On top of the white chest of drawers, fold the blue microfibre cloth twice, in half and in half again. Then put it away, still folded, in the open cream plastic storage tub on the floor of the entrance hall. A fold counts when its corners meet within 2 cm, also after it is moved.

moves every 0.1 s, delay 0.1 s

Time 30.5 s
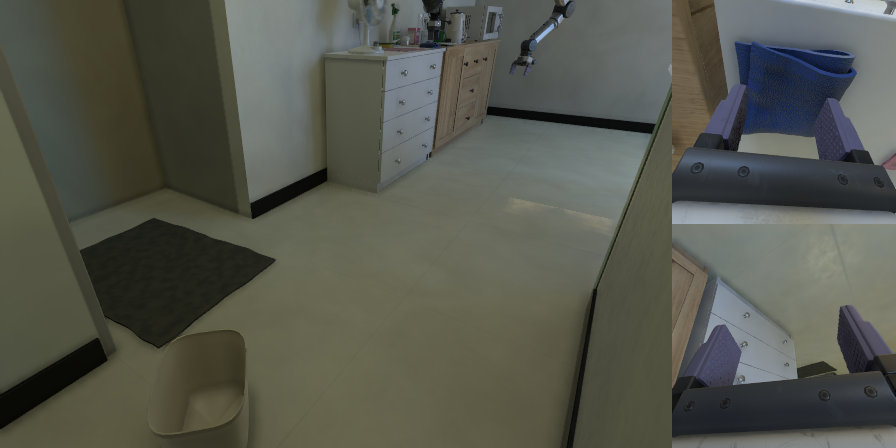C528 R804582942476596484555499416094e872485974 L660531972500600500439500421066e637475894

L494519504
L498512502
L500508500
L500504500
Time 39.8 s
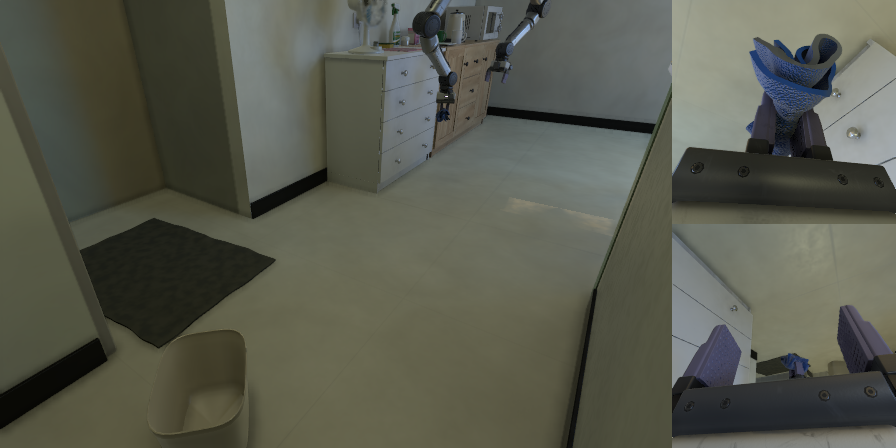C528 R734582857479596480566499425094e796485899 L644614786500600499402500519017e603504755

B481578515
B483578515
B484578516
B484578516
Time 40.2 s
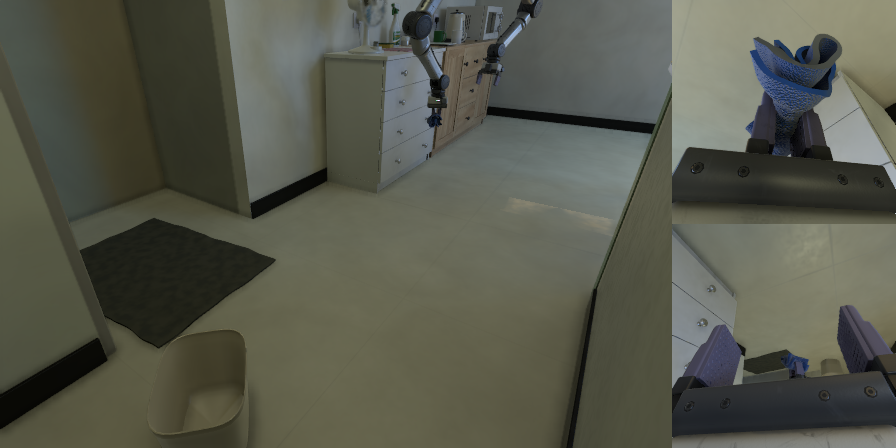C528 R710582828480596479570499429094e773485876 L624614753500600499401500514017e587504724

B485578516
B487577515
B488576515
B489575515
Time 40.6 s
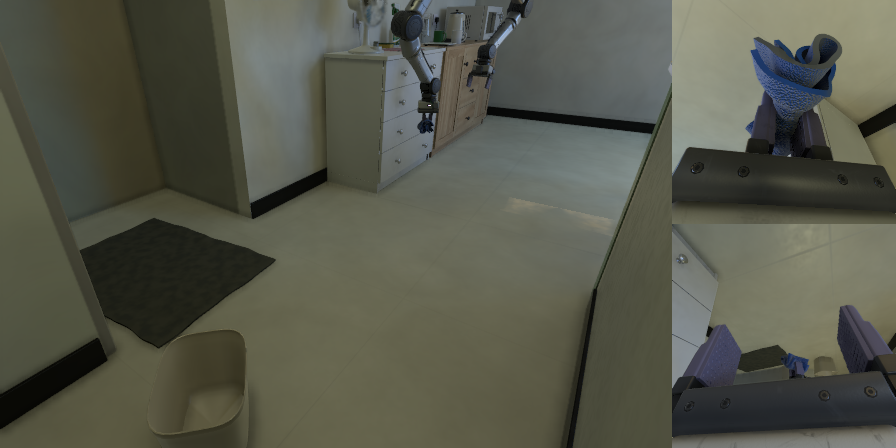C528 R691582806481596479573499432094e750485853 L609614727500600499400500510017e570504693

B489573515
B490571514
B492569514
B493566513
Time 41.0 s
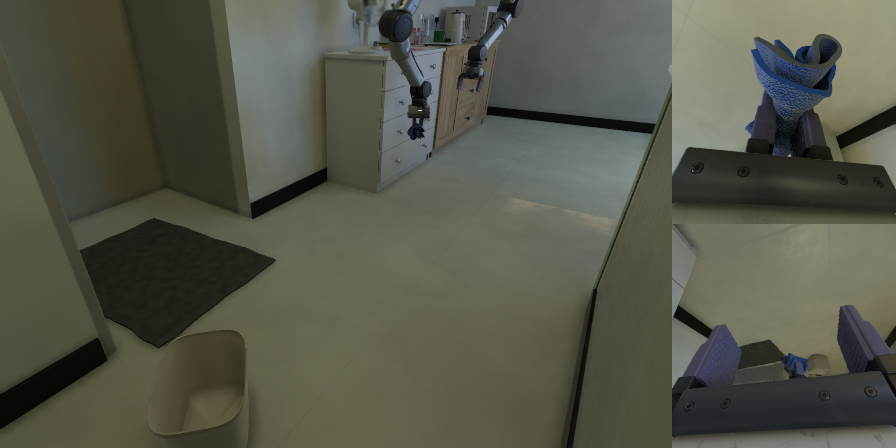C528 R669582778482596478576499435094e728485831 L590614696500600499400500505017e555504663

L498499502500499500500 B494563513
L501500501 B495560512
B495557511
B496554510
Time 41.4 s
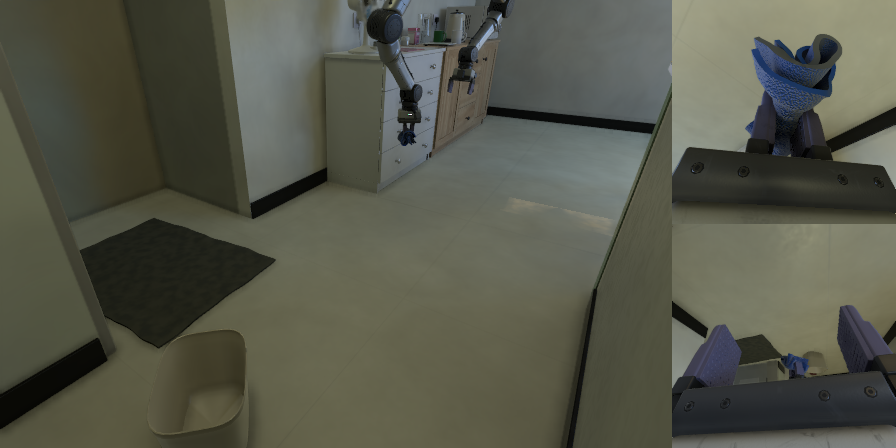C528 R652582758482596477578499438094e708485813 L576614673500600499400500501017e542504638

B497551510
B497547510
B498543509
B499538508
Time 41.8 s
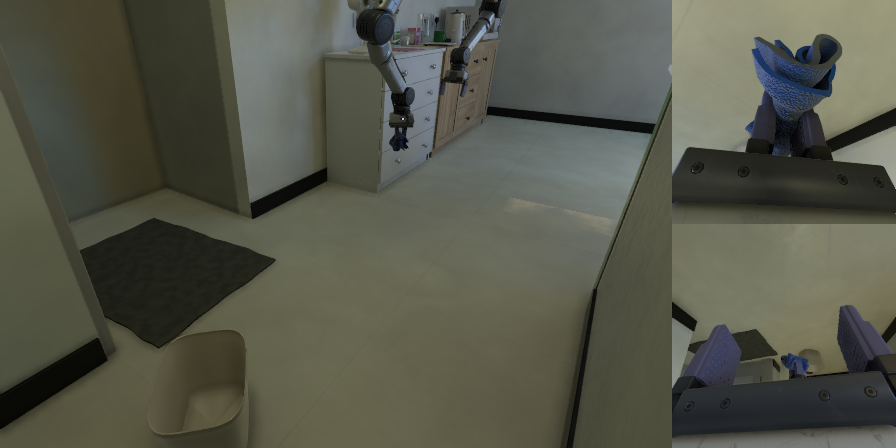C528 R638582742483596477580499440094e693485797 L565614655500600499400500498017e532504618

B499534507
B499530506
B499526505
B499521504
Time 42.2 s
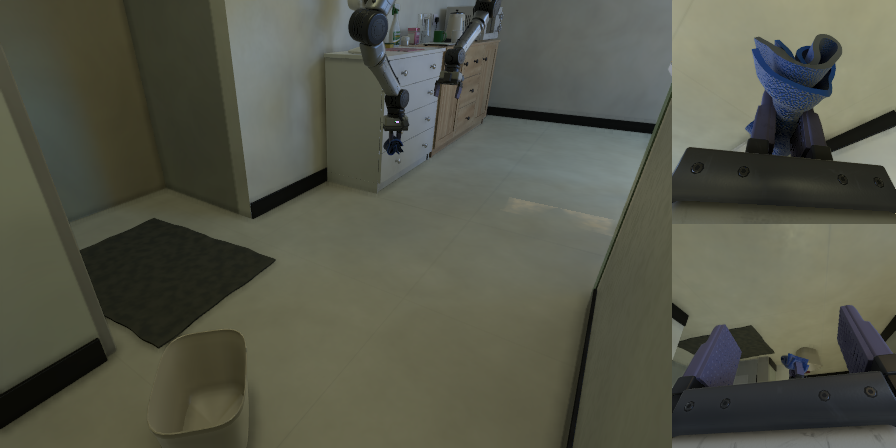C528 R629582731484596476581499442094e682485787 L557614642500600499400500496017e525504604

B500517503
R501500502 B500512502
B500508502
hold
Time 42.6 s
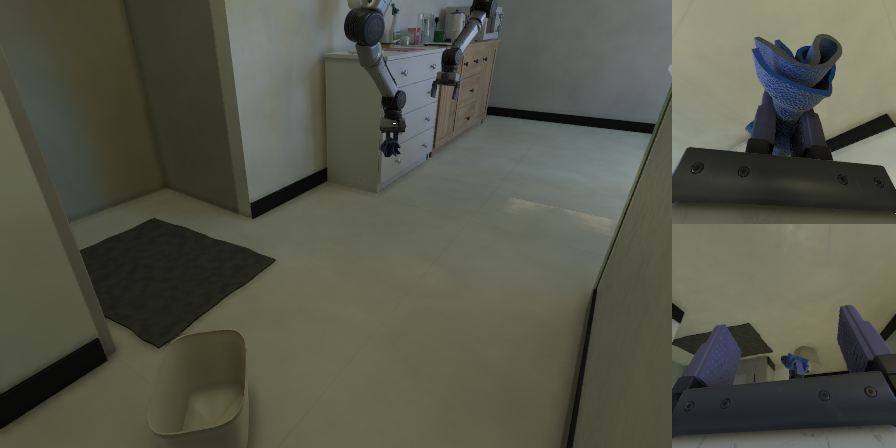C528 R625582726484596476582500442094e677485781 L554614637500600499400500496017e521504597

B500503500
B499507500
B500513501
B500518502
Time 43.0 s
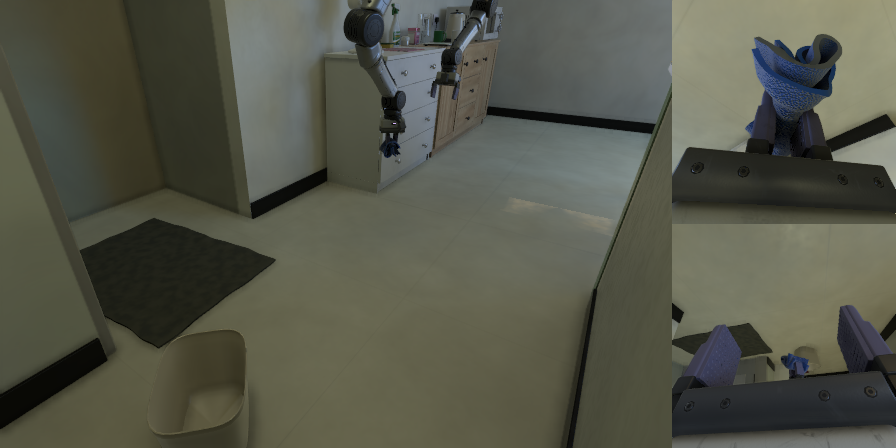C528 R625582725484596476582499442094e676485780 L554614636501600500400501496017e520504596

B500523502
B500528503
B500533503
B499538504
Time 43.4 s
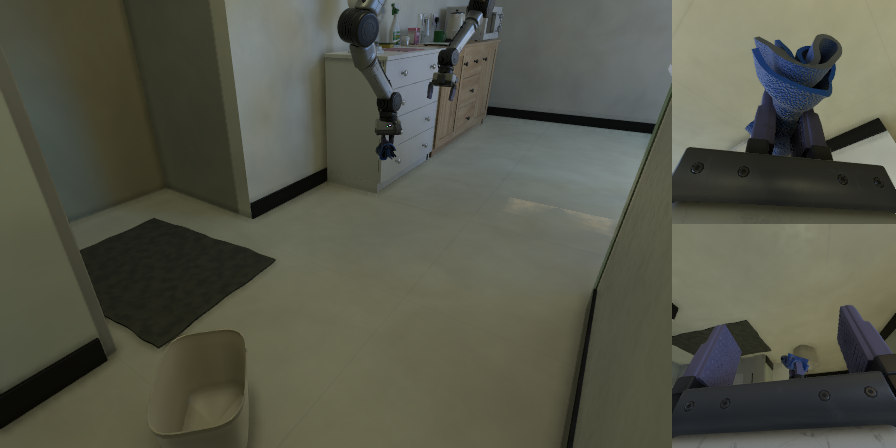C528 R618582717484596476582499443094e670485773 L548614627500600499400500495017e516504588

B499543504
B500547504
B501551504
B501554505
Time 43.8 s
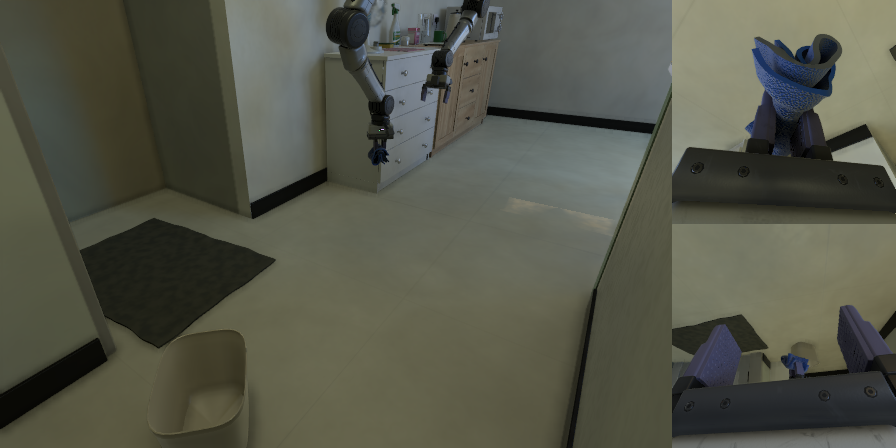C528 R609582704484596476583499444094e659485760 L540614613500600499400500494017e507504573

B500558506
B500561506
B501565506
B502568506
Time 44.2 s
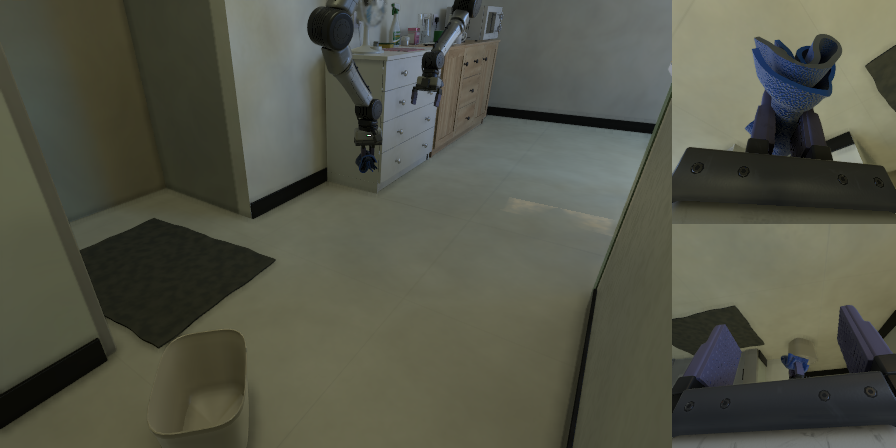C528 R593582682485596476584499445094e644485741 L525614590501600499400500492017e495504552

B502570506
B502573506
B503575507
B503576507
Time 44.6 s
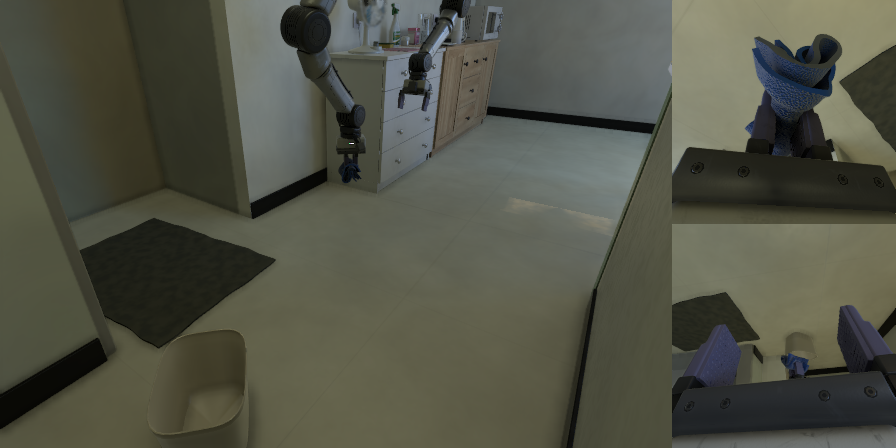C528 R577582662485596475585499447094e625485719 L510614569500600499400500491017e479504527

B503578507
B504579507
B505579507
B505579507
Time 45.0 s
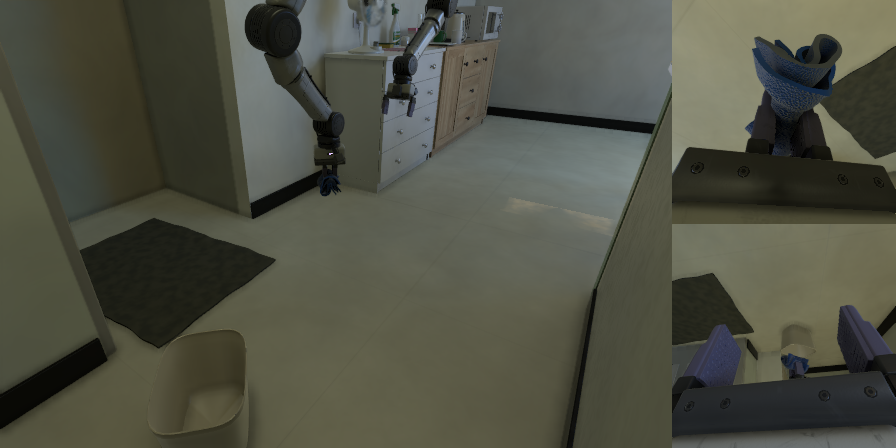C528 R555582632486596475586499448094e604485694 L491614538500600499401500488017e463504499

B505579507
B505579508
B505579508
B506577507
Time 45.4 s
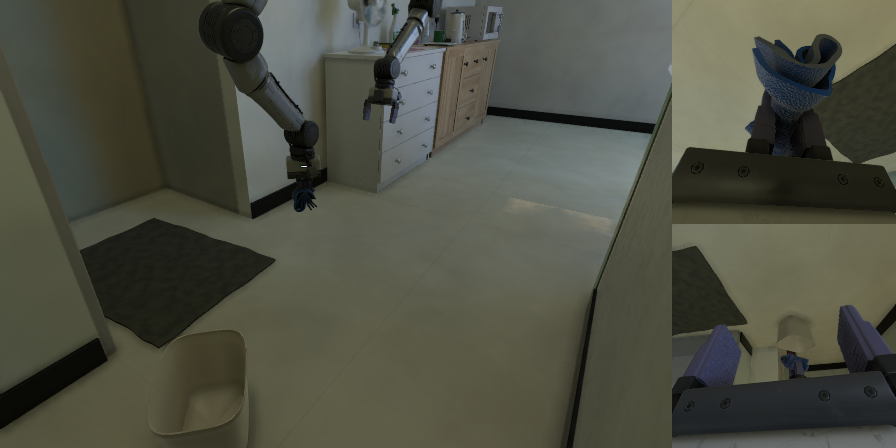C528 R535582606486596475587499450094e583485668 L473614510500600499401500486017e445504471

B507575506
B507573506
B507572507
B507569507
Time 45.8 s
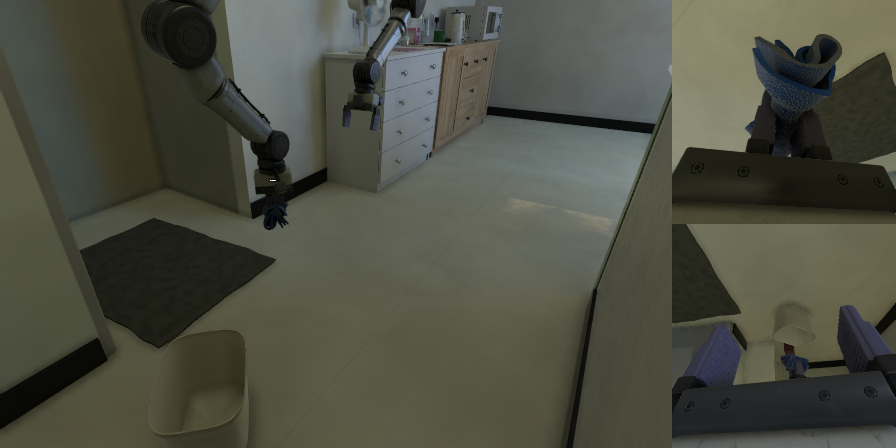C528 R516582581487596475588500452094e563485644 L455614484500600500401500484017e429504444

B507566506
B507563506
B507560505
B506556505
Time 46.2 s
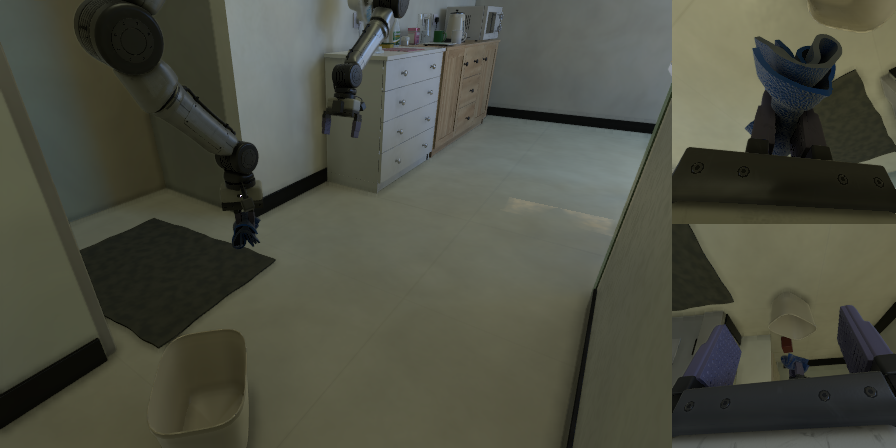C528 R499582558487596474589499454094e545485622 L440614461500600500402500483017e415504419

B506553505
B506549505
B506544504
B505539503
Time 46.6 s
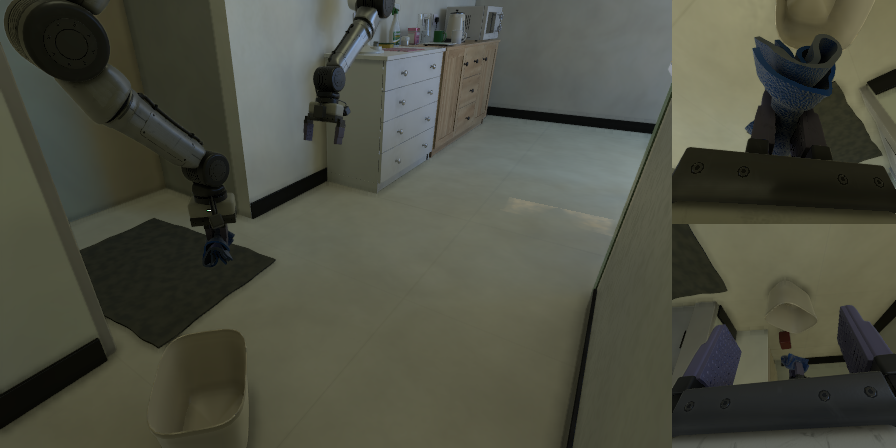C528 R486582541487596474589499455094e530485604 L429614442500600499402500481017e403504400

B505535503
B504530503
B503526503
B503521502
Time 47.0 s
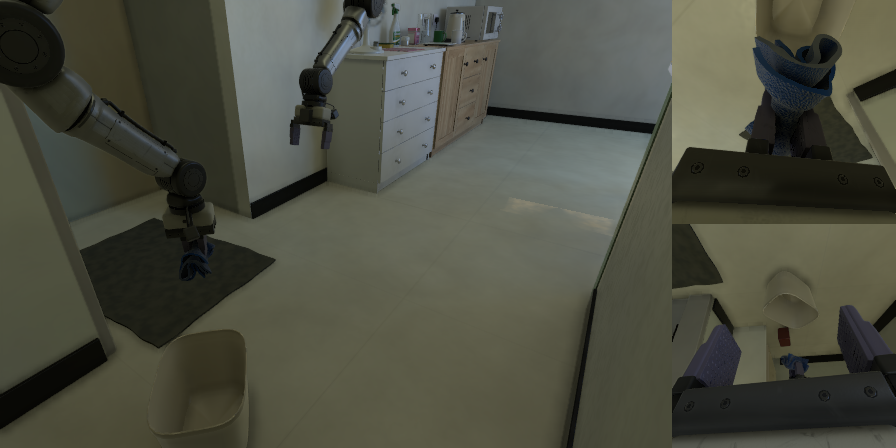C528 R477582529488596474590500456094e521485593 L421614430500600499402500480017e395504387

B503515501
B502510501
hold
hold
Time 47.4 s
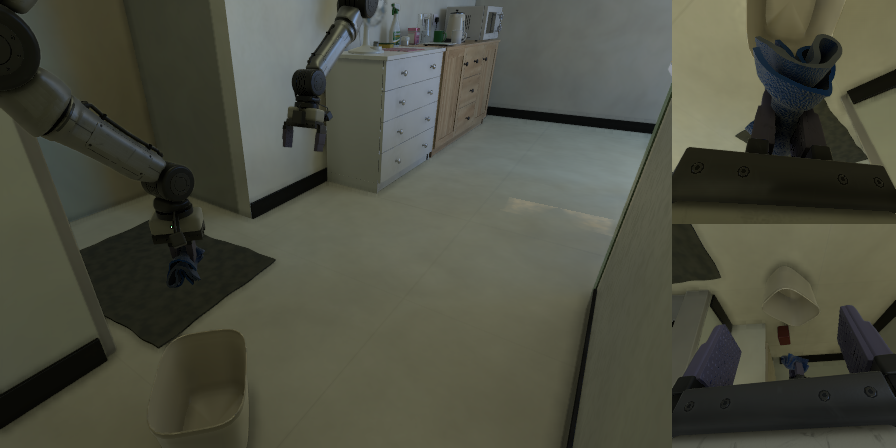C528 R474582525488596474590500456094e516485587 L417614425501600500402500480017e392504381

hold
hold
hold
hold
